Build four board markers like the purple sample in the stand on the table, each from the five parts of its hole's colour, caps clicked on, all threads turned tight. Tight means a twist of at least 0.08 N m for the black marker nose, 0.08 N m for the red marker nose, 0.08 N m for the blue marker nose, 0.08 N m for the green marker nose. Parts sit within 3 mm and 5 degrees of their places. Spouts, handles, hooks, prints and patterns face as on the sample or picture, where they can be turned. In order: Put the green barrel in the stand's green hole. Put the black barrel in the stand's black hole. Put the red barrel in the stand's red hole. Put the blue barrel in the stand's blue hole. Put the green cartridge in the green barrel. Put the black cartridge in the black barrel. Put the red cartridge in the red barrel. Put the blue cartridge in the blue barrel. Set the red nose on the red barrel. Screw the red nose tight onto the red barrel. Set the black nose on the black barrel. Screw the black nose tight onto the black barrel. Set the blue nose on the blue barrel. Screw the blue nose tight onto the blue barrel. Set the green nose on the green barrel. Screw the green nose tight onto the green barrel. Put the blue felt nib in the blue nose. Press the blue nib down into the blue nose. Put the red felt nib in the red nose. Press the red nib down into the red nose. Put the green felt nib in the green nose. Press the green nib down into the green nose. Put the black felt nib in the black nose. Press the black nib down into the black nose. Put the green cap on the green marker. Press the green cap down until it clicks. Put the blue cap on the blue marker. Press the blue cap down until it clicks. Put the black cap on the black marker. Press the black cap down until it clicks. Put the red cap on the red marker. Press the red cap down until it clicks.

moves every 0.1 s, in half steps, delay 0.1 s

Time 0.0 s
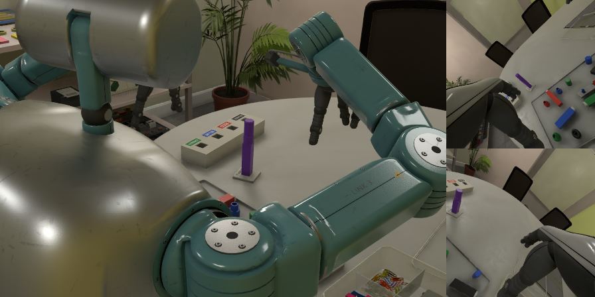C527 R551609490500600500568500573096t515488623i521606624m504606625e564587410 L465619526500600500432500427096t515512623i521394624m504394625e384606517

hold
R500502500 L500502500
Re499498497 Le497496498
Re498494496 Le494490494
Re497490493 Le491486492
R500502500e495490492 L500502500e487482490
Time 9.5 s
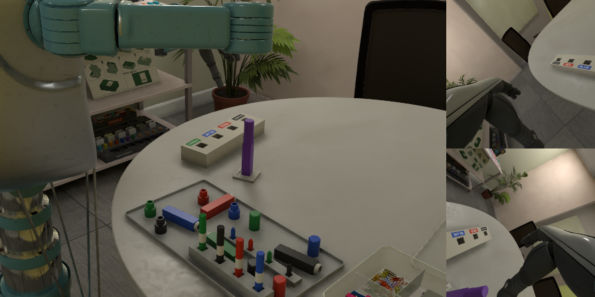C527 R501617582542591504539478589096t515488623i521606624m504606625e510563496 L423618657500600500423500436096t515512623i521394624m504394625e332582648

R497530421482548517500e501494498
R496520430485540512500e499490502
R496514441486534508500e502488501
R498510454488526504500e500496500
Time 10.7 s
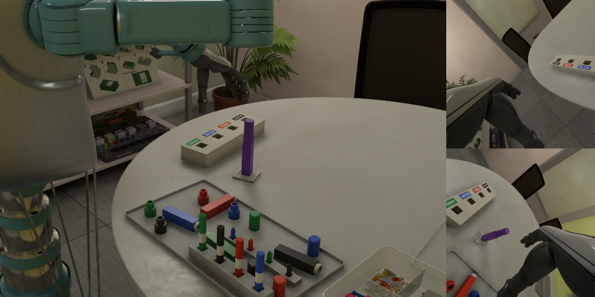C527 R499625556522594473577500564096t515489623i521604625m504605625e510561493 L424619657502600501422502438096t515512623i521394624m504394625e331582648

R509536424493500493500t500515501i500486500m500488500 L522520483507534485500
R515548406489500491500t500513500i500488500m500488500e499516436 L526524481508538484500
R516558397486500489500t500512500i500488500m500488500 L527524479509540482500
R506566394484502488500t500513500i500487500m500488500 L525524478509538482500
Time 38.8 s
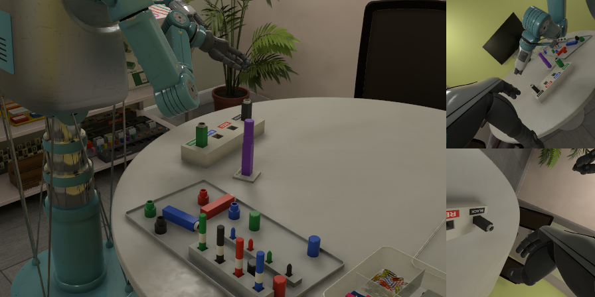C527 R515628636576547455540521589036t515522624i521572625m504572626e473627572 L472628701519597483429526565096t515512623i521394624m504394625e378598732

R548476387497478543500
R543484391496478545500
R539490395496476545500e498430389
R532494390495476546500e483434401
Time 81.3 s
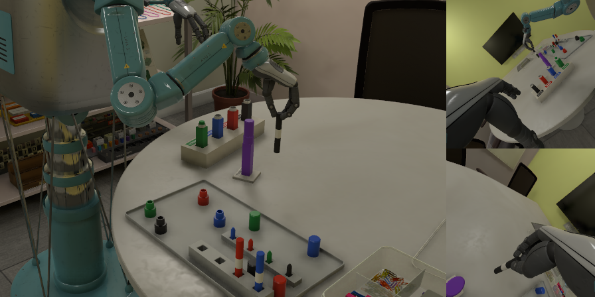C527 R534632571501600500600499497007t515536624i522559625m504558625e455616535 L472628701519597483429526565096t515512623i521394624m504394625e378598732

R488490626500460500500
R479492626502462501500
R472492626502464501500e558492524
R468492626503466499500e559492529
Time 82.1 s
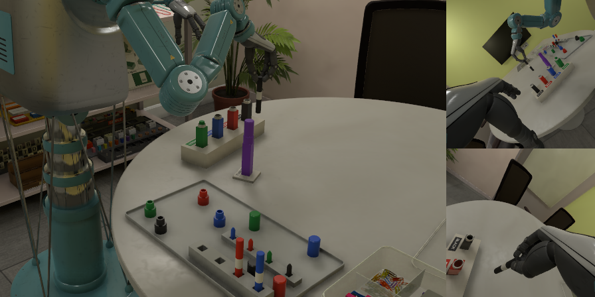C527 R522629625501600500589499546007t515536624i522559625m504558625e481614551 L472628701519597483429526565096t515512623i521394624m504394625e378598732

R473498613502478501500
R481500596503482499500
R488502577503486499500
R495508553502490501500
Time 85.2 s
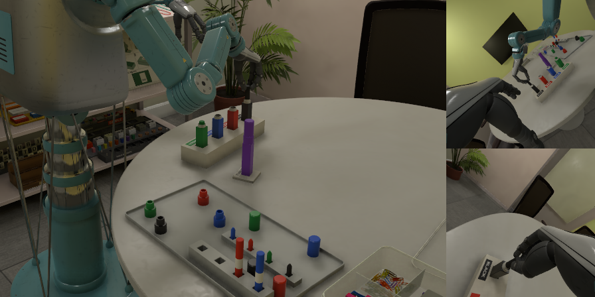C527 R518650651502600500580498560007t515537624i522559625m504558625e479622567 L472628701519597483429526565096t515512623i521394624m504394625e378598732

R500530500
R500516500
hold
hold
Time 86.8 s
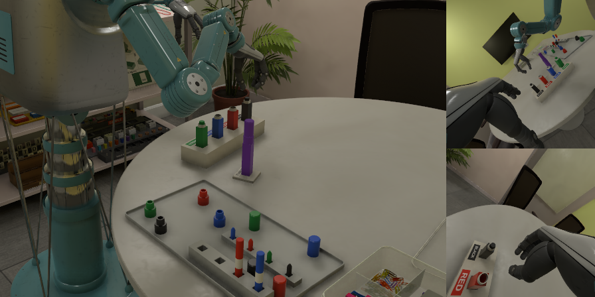C527 R519639627502600500590498543025t515527624i521566625m504567625e477616550 L472628701519597483429526565096t515512623i521394624m504394625e378598732

R509488367500538500500
R509490367499540502500
R509492367499542502500
R509494367498544499500
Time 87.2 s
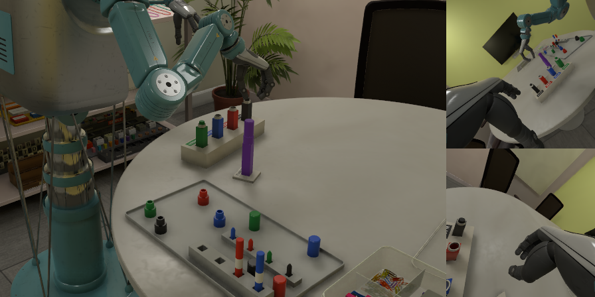C527 R520636599501600500599498516025t515527624i521567625m504567625e461611534 L472628701519597483429526565096t515512623i521394624m504394625e378598732

R507496366498546499500
R504498364499548502500
R502500363499550502500
R499502363497550501500
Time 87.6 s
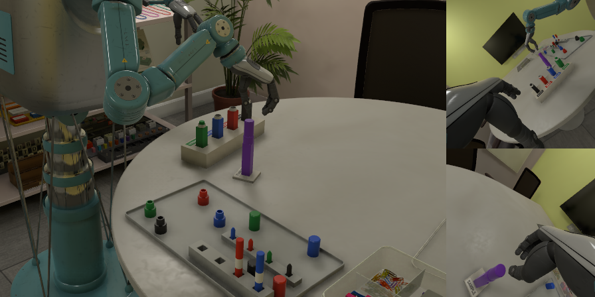C527 R521635571501600500598499482025t515527624i521567625m504567625e445611529 L472628701519597483429526565096t515512623i521394624m504394625e378598732

R496504364498548499500
R492504364500548500500e448496496
R489506364500550500500e460492497
R486506365499548502500
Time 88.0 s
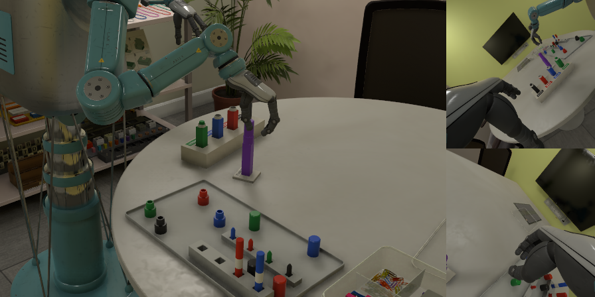C527 R520636542501600500586499449025t515527624i521567625m504567625e433611528 L472628701519597483429526565096t515512623i521394624m504394625e378598732

R485508367499546502500
R483510367500546500500
R480512368500544500500
R480512368497542501500
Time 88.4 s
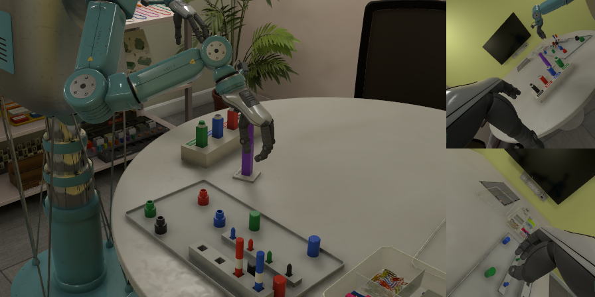C527 R516637514501600501565500424025t515527624i521567625m504567625e430610528 L472628701519597483429526565096t515512623i521394624m504394625e378598732

R480516368497538501500e502488489
R480518371498536499500e507486488
R481524374500534500500
R482530379500530500500
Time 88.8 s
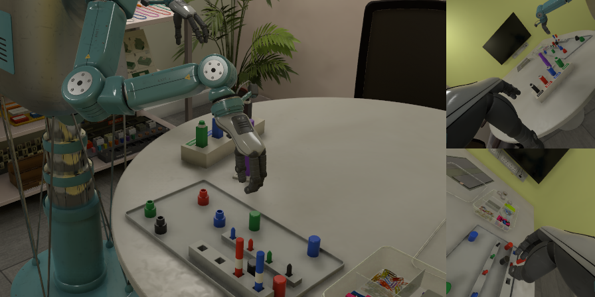C527 R512641486500600501542501409025t515527624i521567625m504567625e431608526 L472628701519597483429526565096t515512623i521394624m504394625e378598732

R486540400497524501500
R491546427497518501500
R498542461
R501536487
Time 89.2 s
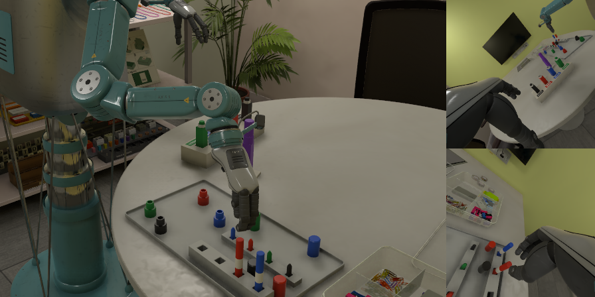C527 R509650470500600501530501405025t515527624i521567625m504567625e436607525 L472628701519597483429526565096t515512623i521394624m504394625e378598732

R501522498
hold
hold
R500500500
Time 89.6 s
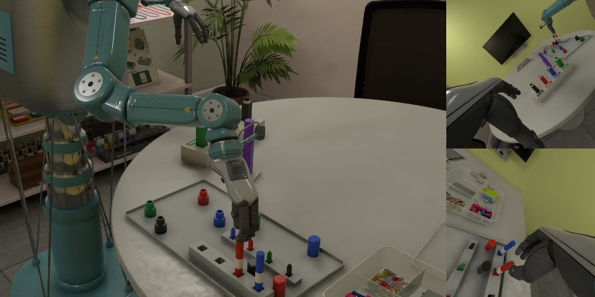C527 R510652470500600500530500405025t515527624i521567625m504567625e436608526 L472628701519597483429526565096t515512623i521394624m504394625e378598732

R500500500500502500500
hold
hold
hold
R500512500
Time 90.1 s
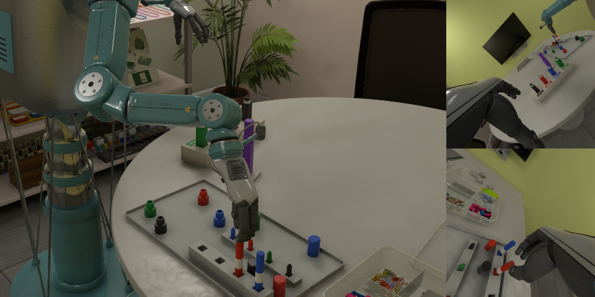C527 R510652470500600500529500404025t515527624i521567625m504567625e436608526 L472628701519597483429526565096t515512623i521394624m504394625e378598732

R499522502
R499528502
R500524500
R500516500
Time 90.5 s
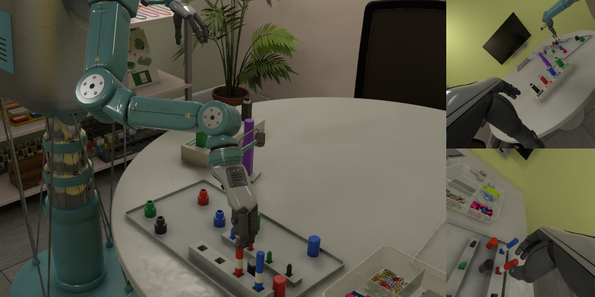C527 R510657470500600500529500404025t515527624i521567625m504567625e437610527 L472628701519597483429526565096t515512623i521394624m504394625e378598732

hold
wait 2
Rt500505500i500496500m500495500
hold
Rt500505500i500495500m500495500
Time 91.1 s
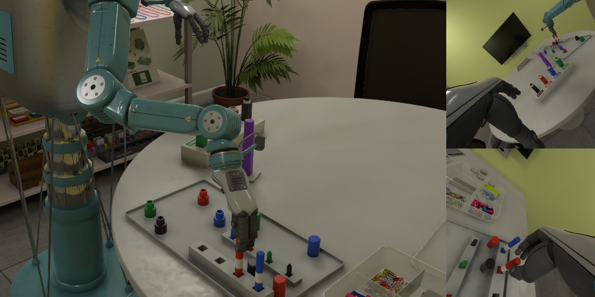C527 R510658470500600500529500404021t515529624i521565625m504565625e437610528 L472628701519597483429526565096t515512623i521394624m504394625e378598732

Rt500505500i500495500m500495500
Rt500504500i500495500m500495500
Rt500505500i500495500m500495500
Rt500500499i500499500m500495500
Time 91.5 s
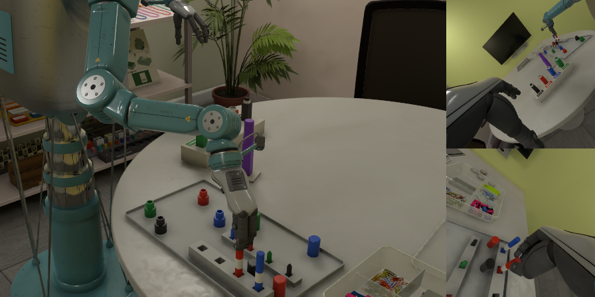C527 R510658470500600500529500404010t515534625i521559626m504559625e437610528 L472628701519597483429526565096t515512623i521394624m504394625e378598732

Rt500501500i500499500m501499500
Rt500506498i500496499m501499499
Rt501510497i500494498
R500492500m500498499
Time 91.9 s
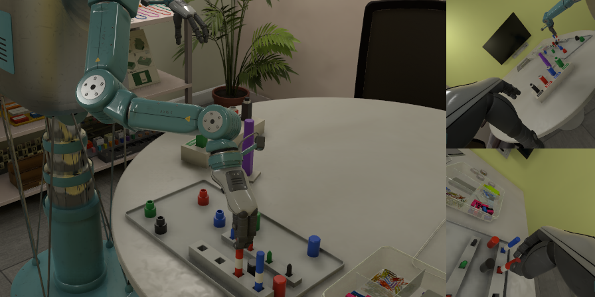C527 R510658470500600500529500404009t515534625i521558626m504557625e437610528 L472628701519597483429526565096t515512623i521394624m504394625e378598732

R500474500m500497499
R503454511500496500500t500508498
R512438531500490500500
R525438560500484500500e490486489
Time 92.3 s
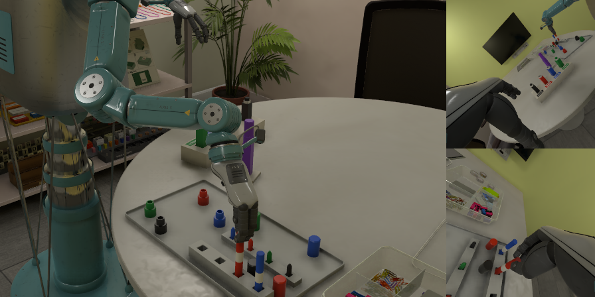C527 R510651472500600500531500405008t515535624i521558625m504557625e436608526 L472628701519597483429526565096t515512623i521394624m504394625e378598732

R542450589500478500500t501509497i500494498m500497498
R555464606500474500500t501510497m500496498
R565472612502470501500t501511497i499493498
R569476610502468501500
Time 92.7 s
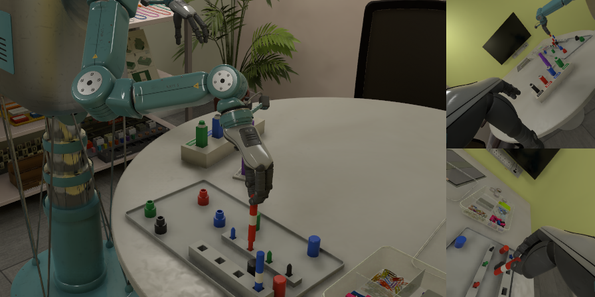C527 R521641494500600499549499413007t516536624i522558625m504557625e438608526 L472628701519597483429526565096t515512623i521394624m504394625e378598732

R569480610501468498500e545496499
R568482612501468498500
R564482614500468500500
R558482615500468500500
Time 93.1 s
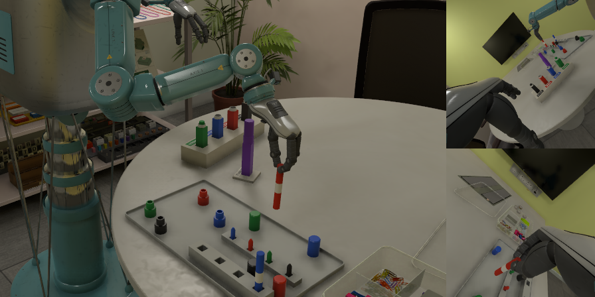C527 R534637515501600499566499425007t515536624i521558626m504557625e448608527 L472628701519597483429526565096t515512623i521394624m504394625e378598732

R552484618501468498500e554492507
R540486623503468499500e551490508
R528486627502470501500e549492511
R513486628500472500500e546494514
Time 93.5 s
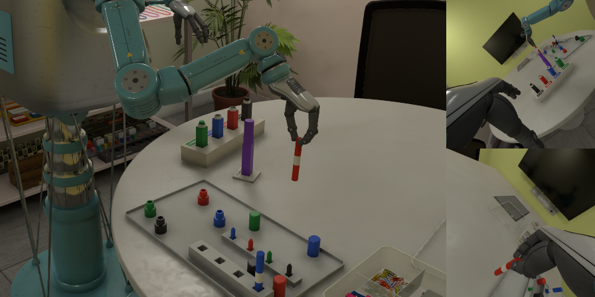C527 R544634541501600499582499443007t515536624i521558626m504557625e460606529 L472628701519597483429526565096t515512623i521394624m504394625e378598732

R496486629500474500500e541496513
R478488627501476498500e537498516
R464490624503478499500e533500518
R452490621502482501500e536500522
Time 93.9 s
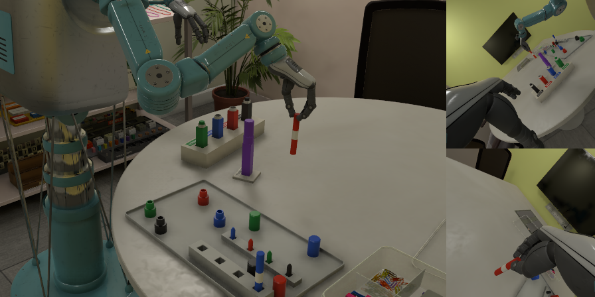C527 R542631568502600499591498459007t515536624i521558626m504557625e468605532 L472628701519597483429526565096t515512623i521394624m504394625e378598732

R442492617502484501500e542500528
R436492613502486501500e546502535
R431494613502488501500
R438494598502492501500
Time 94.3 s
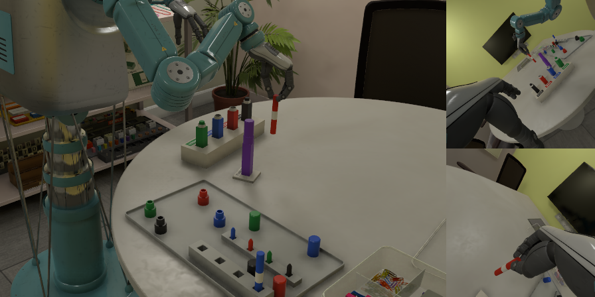C527 R530629593502600499595498469007t515536624i521558626m504557625e478606539 L472628701519597483429526565096t515512623i521394624m504394625e378598732

R450496577502494501500e556482539
R459498564502494501500e569442521
R463498557e575422523
R468498553501498503500e571424534
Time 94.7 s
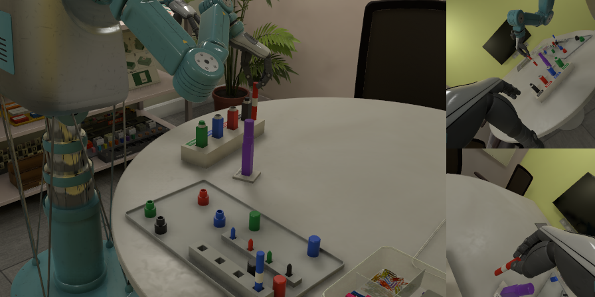C527 R519628609502600499597498474007t515536624i521558626m504557625e492597546 L472628701519597483429526565096t515512623i521394624m504394625e378598732

R471500548501498503500e561434542
R474500547e555442545
R474500547502498501500e547448554
R474500550e541454563
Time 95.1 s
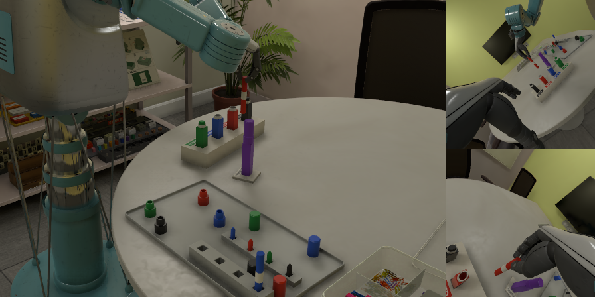C527 R513628620502600500597498475007t516536624i521558626m504557625e504585557 L472628701519597483429526565096t515512623i521394624m504394625e378598732

R473502559501496503500e538462572
R477504561e530472577
R485508547500498500500e517488560
R492510528
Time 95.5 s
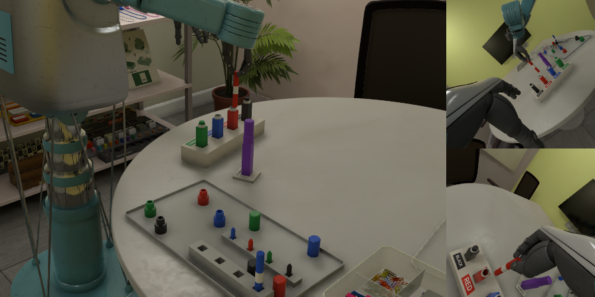C527 R508629632501600500597499477007t516536624i521558626m504557625e510579572 L472628701519597483429526565096t515512623i521394624m504394625e378598732

R495508511
hold
hold
hold
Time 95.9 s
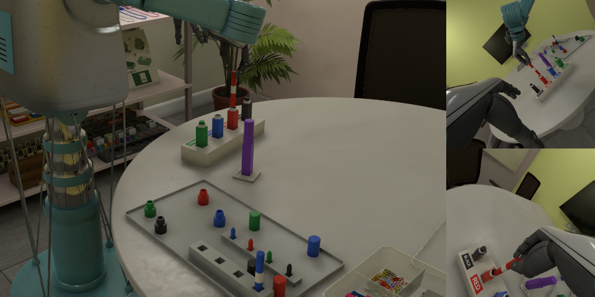C527 R507630634502600500597498477007t516536624i521558626m504557625e510580573 L472628701519597483429526565096t515512623i521394624m504394625e378598732

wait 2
R501500503503500499500
R500500504504500498500
R501502503
R500504500
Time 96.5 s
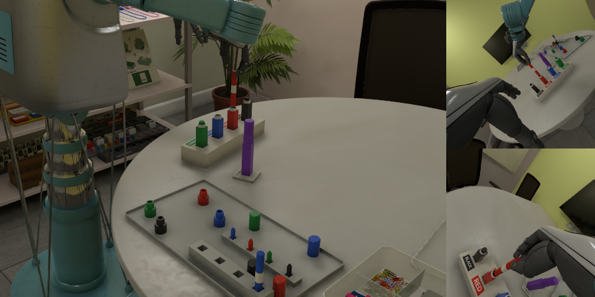C527 R507630635503600502597498477007t516536624i521558626m504557625e510580573 L472628701519597483429526565096t515512623i521394624m504394625e378598732

R500506500
R500508500
R500508500
R500508500
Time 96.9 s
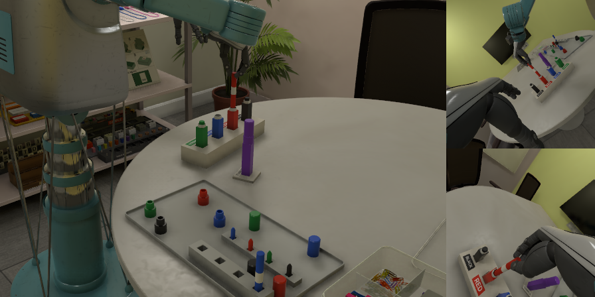C527 R507632635503600501597498477007t516536624i521558626m504557625e510581573 L472628701519597483429526565096t515512623i521394624m504394625e378598732

R500510500
R500510500
hold
hold
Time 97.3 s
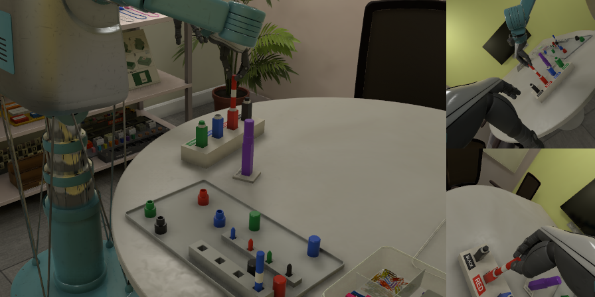C527 R507634635503600502597498477007t516536624i521558626m504557625e510582573 L472628701519597483429526565096t515512623i521394624m504394625e378598732

Rt501509497i500492497
hold
R500504500
R500514500
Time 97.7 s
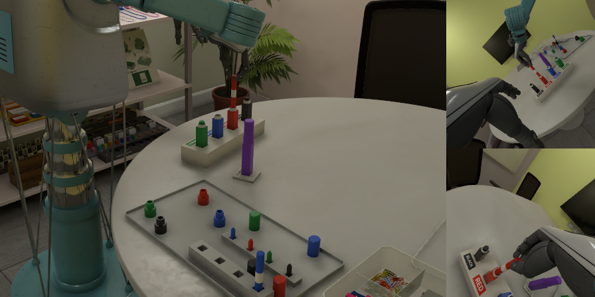C527 R507634635503600502597498477007t515535624i522557625m504557625e510582573 L472628701519597483429526565096t515512623i521394624m504394625e378598732

R500526500
R500538500
R500546500
R500548500
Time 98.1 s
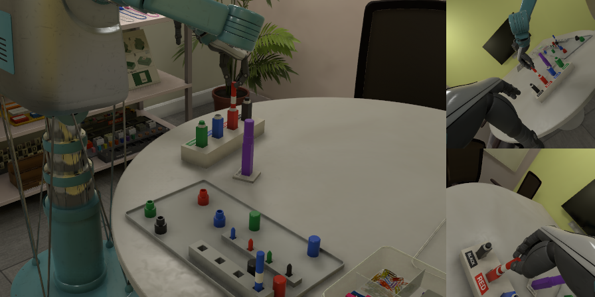C527 R507641635503600501597498477007t515535624i522557625m504557625e509585573 L472628701519597483429526565096t515512623i521394624m504394625e378598732

R499548497
R499548497e496512502
R500546500
R502536501
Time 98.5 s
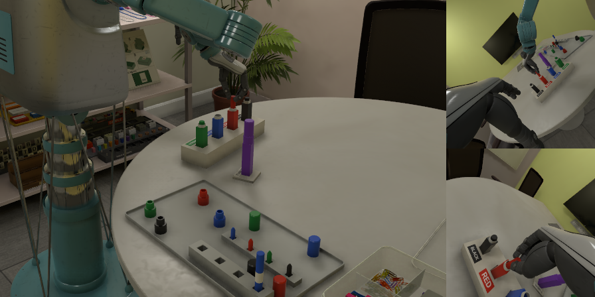C527 R507652635503600501597498477007t515535624i522557625m504557625e508588574 L472628701519597483429526565096t515512623i521394624m504394625e378598732

R500526500
hold
R500504500
R500500500
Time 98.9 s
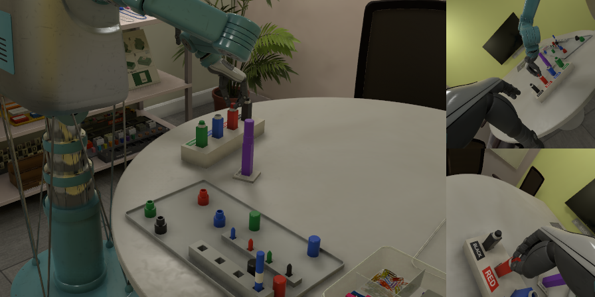C527 R507655635503600502597498477007t515535624i522557625m504557625e507590574 L472628701519597483429526565096t515512623i521394624m504394625e378598732

hold
hold
Re488522488
Re476544478
Re470550477
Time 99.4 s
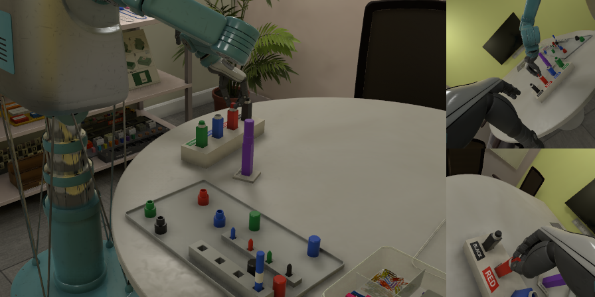C527 R507655635502600502597498477007t515535624i522557625m504557625e505594572 L472628701519597483429526565096t515512623i521394624m504394625e378598732

R500500500e468550480
Re467550482
R500500500501500498500e463552484
Re457552486
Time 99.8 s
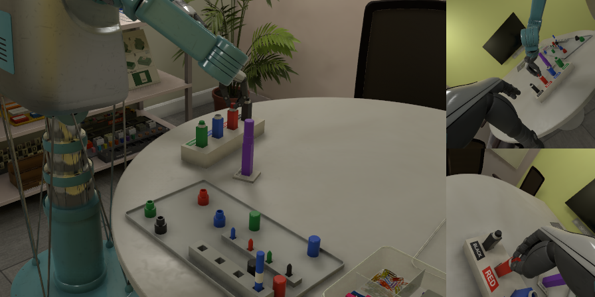C527 R507655635503600502597498477007t515535624i522557625m504557625e497605568 L472628701519597483429526565096t515512623i521394624m504394625e378598732

Re452552490
Re450552493
Re445554497
Re441552501
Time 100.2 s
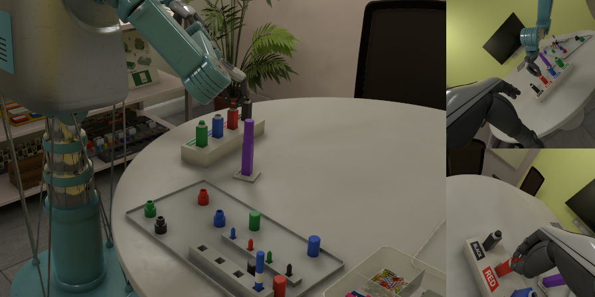C527 R507655635503600502597498477007t515535624i522557625m504557625e487616567 L472628701519597483429526565096t515512623i521394624m504394625e378598732

Re436550505
Re433550510
Rt502510497e450536509
hold
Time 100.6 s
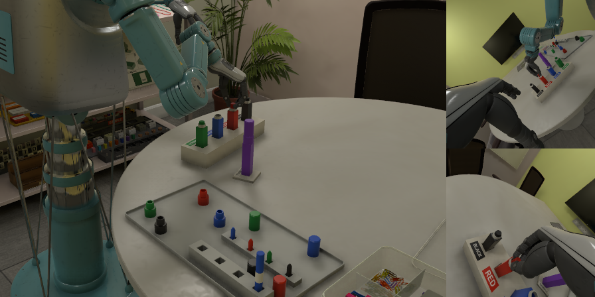C527 R507655635503600502597498477007t516535624i522557625m504557625e474626569 L472628701519597483429526565096t515512623i521394624m504394625e378598732

R502500501
hold
hold
Rt501508498i499495498m500497499
